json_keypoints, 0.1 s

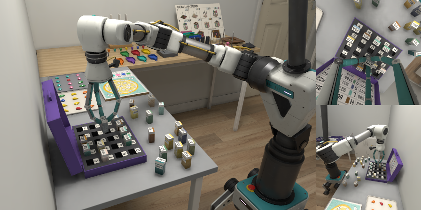R 751 -199 119, -1 1 -100, 2 100 1, 18, tips 0 -14 198, 13 7 199, -15 8 199. Base. Camera 947 534 594, -42 -76 -49, -88 47 3
{"arm": {"points": [752.6, -200.3, 239.0, 750.3, -218.1, 118.8, 751.2, -180.4, 119.1], "thumb": [0.0, -13.7, 198.2], "index": [13.2, 7.4, 198.8], "middle": [-14.9, 7.9, 198.7]}, "base": [0.0, 0.0, 0.000]}

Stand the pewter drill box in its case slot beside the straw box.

{"arm": {"points": [776.6, -205.2, 233.5, 775.8, -216.9, 113.5, 777.3, -194.3, 113.5], "thumb": [0.0, -5.8, 195.4], "index": [0.1, 1.3, 194.6], "middle": [-1.1, 1.8, 193.8]}, "base": [0.1, 0.0, 0.000]}
